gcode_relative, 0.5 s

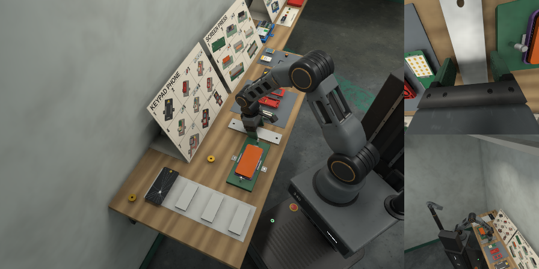R 114 -382 17, -18 27 -95, 83 56 0, 70. Base. Camera 701 209 1035, -29 -54 -79, -86 50 -2

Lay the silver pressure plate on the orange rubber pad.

G91 G1 X-0.1 Y0.0 Z-1.1 A0.0 B0.0 C0.0 S49.2
